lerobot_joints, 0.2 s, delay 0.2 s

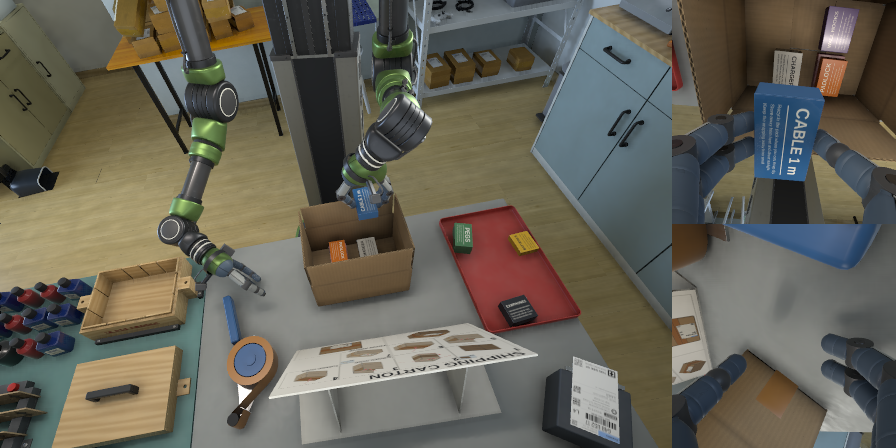R joints 13 2 63 85 -68 88, 488 -118 839, 12 63 -77, -63 -55 -55, 60, tips 0 -40 146, 12 38 147, -12 38 146. L joints 4 -14 125 42 -105 117, 346 164 1016, -14 -3 -99, 25 -97 -1, 40, tips 0 29 145, 12 -28 146, -12 -28 146. Torso joints 782. Base. Camera 861 216 1611, -59 -15 -79, -11 99 -11
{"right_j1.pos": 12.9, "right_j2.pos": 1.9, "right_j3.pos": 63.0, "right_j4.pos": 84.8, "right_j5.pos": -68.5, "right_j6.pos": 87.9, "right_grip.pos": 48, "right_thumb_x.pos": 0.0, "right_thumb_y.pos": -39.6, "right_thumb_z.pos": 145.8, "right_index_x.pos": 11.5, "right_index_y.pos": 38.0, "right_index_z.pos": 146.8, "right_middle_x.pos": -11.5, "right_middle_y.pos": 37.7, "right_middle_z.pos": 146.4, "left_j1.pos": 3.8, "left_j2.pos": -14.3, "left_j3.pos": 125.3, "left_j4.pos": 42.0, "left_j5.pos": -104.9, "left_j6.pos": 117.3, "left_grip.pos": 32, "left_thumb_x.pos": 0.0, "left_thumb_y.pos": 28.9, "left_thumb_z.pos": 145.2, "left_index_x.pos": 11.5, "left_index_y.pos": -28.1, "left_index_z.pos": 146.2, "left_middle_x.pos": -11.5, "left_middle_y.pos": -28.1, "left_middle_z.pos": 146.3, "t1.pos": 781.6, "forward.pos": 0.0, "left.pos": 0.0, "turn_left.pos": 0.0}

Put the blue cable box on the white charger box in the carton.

{"right_j1.pos": 12.9, "right_j2.pos": 1.9, "right_j3.pos": 63.0, "right_j4.pos": 84.8, "right_j5.pos": -68.5, "right_j6.pos": 87.9, "right_grip.pos": 48, "right_thumb_x.pos": 0.0, "right_thumb_y.pos": -39.3, "right_thumb_z.pos": 145.8, "right_index_x.pos": 11.5, "right_index_y.pos": 38.5, "right_index_z.pos": 146.7, "right_middle_x.pos": -11.5, "right_middle_y.pos": 37.7, "right_middle_z.pos": 146.5, "left_j1.pos": 3.7, "left_j2.pos": -14.9, "left_j3.pos": 123.6, "left_j4.pos": 41.8, "left_j5.pos": -103.2, "left_j6.pos": 115.7, "left_grip.pos": 20, "left_thumb_x.pos": 0.0, "left_thumb_y.pos": 16.9, "left_thumb_z.pos": 142.1, "left_index_x.pos": 11.5, "left_index_y.pos": -18.1, "left_index_z.pos": 144.2, "left_middle_x.pos": -11.5, "left_middle_y.pos": -18.1, "left_middle_z.pos": 144.3, "t1.pos": 781.6, "forward.pos": -0.1, "left.pos": 0.1, "turn_left.pos": 0.0}
